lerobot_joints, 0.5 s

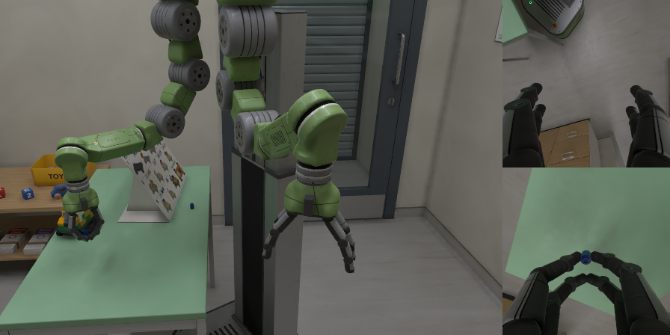R joints -14 -13 40 65 143 112 -25, 446 -108 847, 0 0 -100, -100 -3 0, 11, tips 19 -13 146, 18 13 147, -18 7 143, -18 -6 144. L joints 75 -27 83 62 73 -163 -50, 179 555 1066, 0 0 -100, -65 76 0, 126, tips 18 74 147, 18 -74 147, -18 -74 147, -18 74 147. Torso joints 834. Base. Camera 611 1027 1507, -50 -77 -40, -84 55 0
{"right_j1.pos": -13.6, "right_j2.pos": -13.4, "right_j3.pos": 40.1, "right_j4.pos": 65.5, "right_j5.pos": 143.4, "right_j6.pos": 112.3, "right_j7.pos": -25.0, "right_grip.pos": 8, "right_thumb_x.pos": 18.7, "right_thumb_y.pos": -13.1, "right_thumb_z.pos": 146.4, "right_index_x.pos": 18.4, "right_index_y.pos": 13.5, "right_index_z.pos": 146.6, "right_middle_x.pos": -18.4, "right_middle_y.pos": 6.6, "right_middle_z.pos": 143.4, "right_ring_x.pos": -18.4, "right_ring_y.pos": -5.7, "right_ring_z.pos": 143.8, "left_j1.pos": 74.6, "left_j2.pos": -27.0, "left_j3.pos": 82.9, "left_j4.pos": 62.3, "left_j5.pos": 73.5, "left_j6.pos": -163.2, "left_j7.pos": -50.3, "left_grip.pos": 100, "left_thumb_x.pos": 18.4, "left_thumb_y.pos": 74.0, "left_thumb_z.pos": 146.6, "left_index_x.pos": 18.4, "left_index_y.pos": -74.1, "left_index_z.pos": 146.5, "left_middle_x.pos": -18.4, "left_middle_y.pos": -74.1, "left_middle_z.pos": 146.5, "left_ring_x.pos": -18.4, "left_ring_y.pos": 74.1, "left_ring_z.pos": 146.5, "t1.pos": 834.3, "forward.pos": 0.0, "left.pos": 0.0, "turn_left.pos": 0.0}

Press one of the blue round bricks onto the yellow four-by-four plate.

{"right_j1.pos": -2.0, "right_j2.pos": -16.7, "right_j3.pos": 39.9, "right_j4.pos": 71.8, "right_j5.pos": 140.8, "right_j6.pos": 116.7, "right_j7.pos": 1.5, "right_grip.pos": 0, "right_thumb_x.pos": 18.7, "right_thumb_y.pos": -4.8, "right_thumb_z.pos": 142.5, "right_index_x.pos": 18.4, "right_index_y.pos": -0.3, "right_index_z.pos": 141.3, "right_middle_x.pos": -18.4, "right_middle_y.pos": 1.1, "right_middle_z.pos": 140.6, "right_ring_x.pos": -18.4, "right_ring_y.pos": -0.4, "right_ring_z.pos": 140.8, "left_j1.pos": 74.6, "left_j2.pos": -27.1, "left_j3.pos": 82.8, "left_j4.pos": 62.3, "left_j5.pos": 73.5, "left_j6.pos": -163.2, "left_j7.pos": -50.3, "left_grip.pos": 100, "left_thumb_x.pos": 18.4, "left_thumb_y.pos": 74.0, "left_thumb_z.pos": 146.6, "left_index_x.pos": 18.4, "left_index_y.pos": -74.1, "left_index_z.pos": 146.5, "left_middle_x.pos": -18.4, "left_middle_y.pos": -74.1, "left_middle_z.pos": 146.5, "left_ring_x.pos": -18.4, "left_ring_y.pos": 74.1, "left_ring_z.pos": 146.5, "t1.pos": 834.3, "forward.pos": 0.0, "left.pos": 0.0, "turn_left.pos": 0.0}
